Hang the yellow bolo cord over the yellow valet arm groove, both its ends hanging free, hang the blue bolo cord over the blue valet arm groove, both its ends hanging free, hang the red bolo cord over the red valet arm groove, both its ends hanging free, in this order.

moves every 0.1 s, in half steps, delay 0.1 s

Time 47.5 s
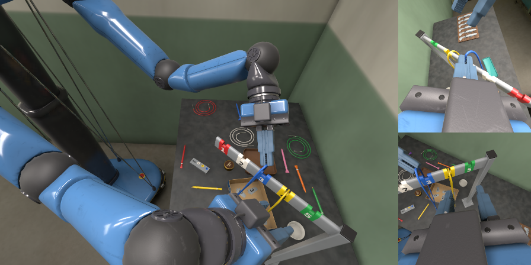C553 R537595269574561528550478416044e431595288 L539596296503551414410540520002e478606383

hold
hold
hold
hold
hold
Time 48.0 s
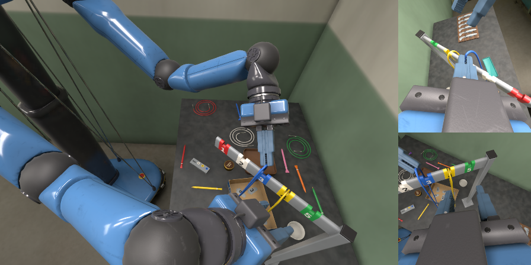C553 R537595269574561528550478416044e431595288 L539596296503551414410540520002e478606383

hold
hold
hold
hold
hold
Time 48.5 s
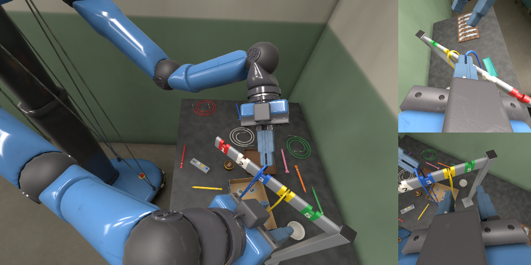C553 R537595269574561528550478416044e431595288 L539596296503551414410540520002e478606383

hold
hold
hold
hold
hold
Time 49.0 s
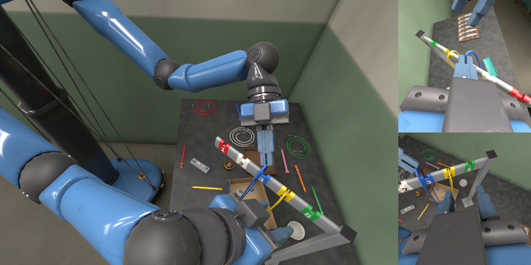C553 R537595269574561528550478416044e431595288 L539596296503551414410540520002e478606383

hold
hold
hold
hold
hold
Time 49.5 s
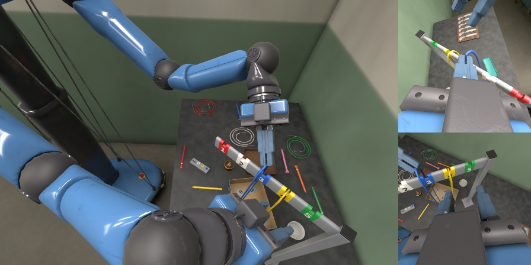C553 R537595269574561528550478416044e431595288 L539596296503551414410540520002e478606383

hold
hold
L507514504
L512528510
L515532516
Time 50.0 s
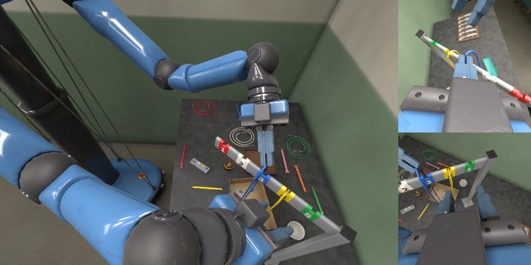C553 R536595269574561528550478416044e431595288 L540598297503551414411540521002e478607384

L518530516
L520524512
L521518508
L521512499
L521512493
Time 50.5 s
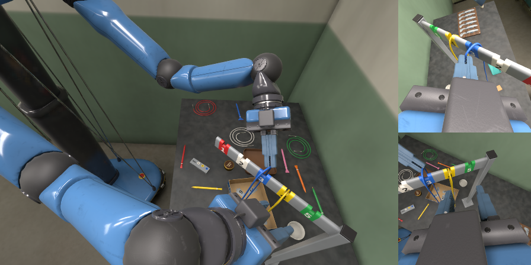C553 R537595269574561528550478416044e431595288 L546606300503551414410540521002e480606386

L519514493
L517514495
L510516499
L501520501
L491518508
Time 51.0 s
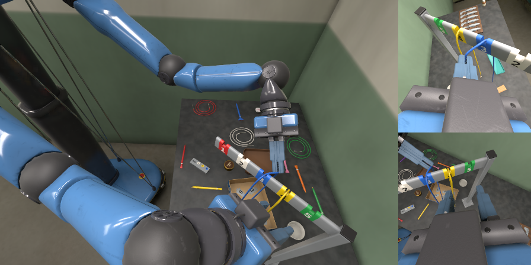C553 R537595269574561528550478416044e431595288 L550611298503551414410540520002e481604386

L483510511
L486504508
L494500503
hold
hold
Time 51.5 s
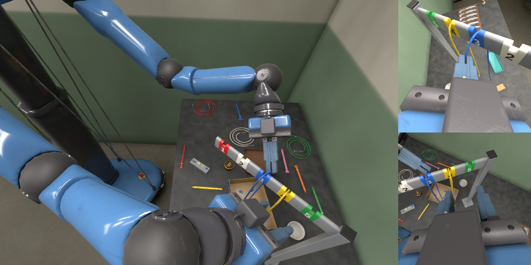C553 R536595269574561528550478416044e431595288 L548612300503551414410540520002e480608387

hold
hold
L500498500500500500520
hold
hold
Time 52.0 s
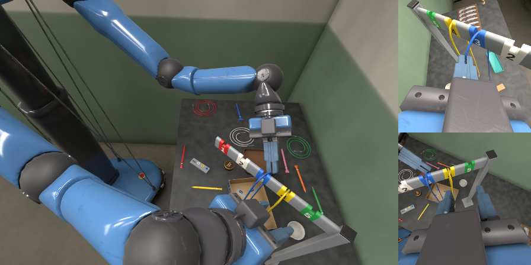C553 R537595269574561528550478416044e431595288 L548612300503551414410539520002e480607387

hold
hold
L499500501
L499498501
L504486507
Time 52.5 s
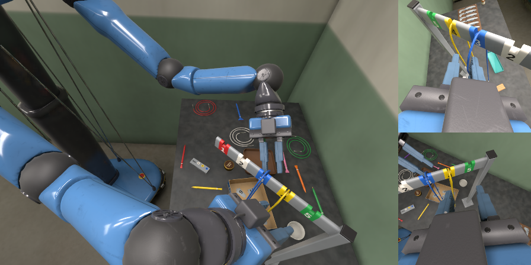C553 R537595269574561528550478416044e431595288 L548612300503551414410539520022e480607387

L512468516
L521446527
L526430536500500500522
L523436533
L518456524
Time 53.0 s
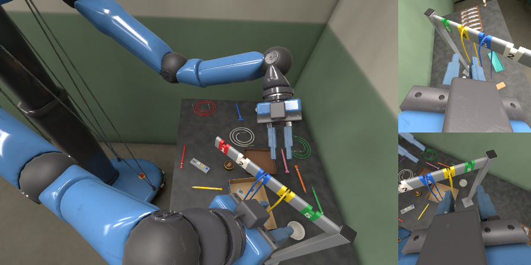C553 R537595269574561528550478416044e431595288 L553599306503551414411540520022e485600389

L508478512
hold
L499500499
hold
hold
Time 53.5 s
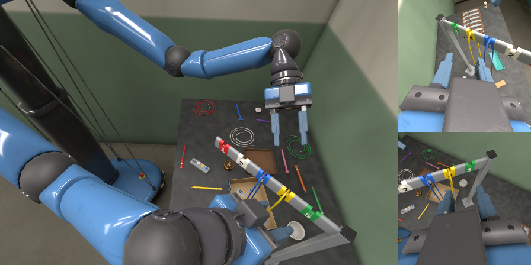C553 R537595269574561528550478416044e431595288 L555595309503551414410540520044e487598390

hold
hold
hold
hold
hold
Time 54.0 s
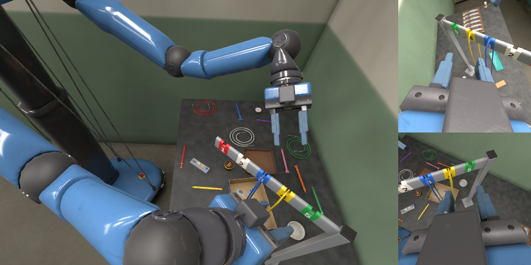C553 R537595269574561528550478416044e431595288 L555595309503551414410540520044e487598390

hold
hold
hold
hold
hold
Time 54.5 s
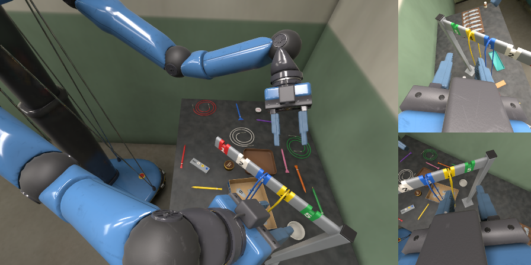C553 R537595269574561528550478416044e431595288 L555595309503551414410540520044e487598390

hold
hold
hold
hold
L498504510501500499500
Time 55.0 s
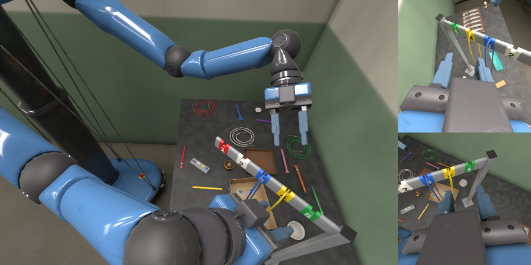C553 R537595269574561528550478416044e431595288 L555595309503551414410540520044e487598390

L497512523
L495524538506500497500
L493534554510500496500
L489546569511500495500
L484554582513500496500
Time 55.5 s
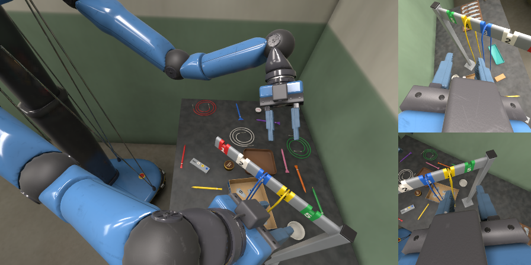C553 R537595269574561528550478416044e431595288 L553602319504555417412541523044e484607396

L481558587516500496500
L480560589514500495500
L478564587514502495500
L478566587516502496500
L478566584516500496500
